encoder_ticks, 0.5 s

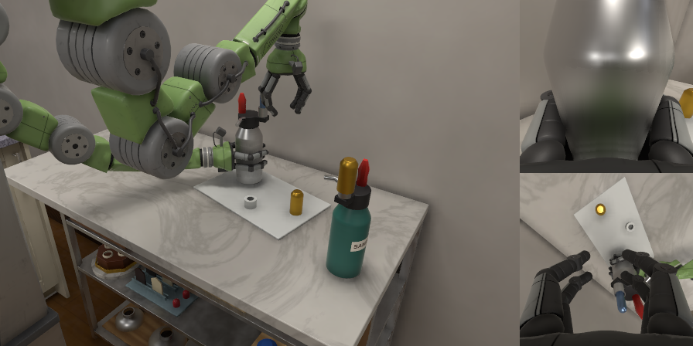R joints 0 16 91 9 116 153 -24, 576 -198 1195, 1 0 -100, -76 65 -1, 45, tips 18 -31 147, 18 31 147, -18 30 146, -18 -31 146. L joints -17 -3 41 32 131 -41 -25, 636 -102 1011, 68 -73 0, -73 -68 0, 30, tips 19 27 144, 18 -19 143, -18 -20 143, -18 19 143. Torso joints 841. Base. Camera -293 -674 1556, 74 46 -49, 54 -84 2
2048,2232,3079,2149,3366,3789,1780,45,18,-31,147,18,31,147,-18,30,146,-18,-31,146,1856,2013,2517,2413,3543,1578,1760,30,19,27,144,18,-19,143,-18,-20,143,-18,19,143,841,0,0,2048

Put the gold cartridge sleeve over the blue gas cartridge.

2107,2078,3154,2122,3531,3578,1211,45,18,-31,147,18,30,147,-18,31,146,-18,-31,146,1856,2010,2520,2414,3541,1580,1762,15,19,-2,130,17,9,133,-19,9,132,-19,-8,134,841,0,0,2048
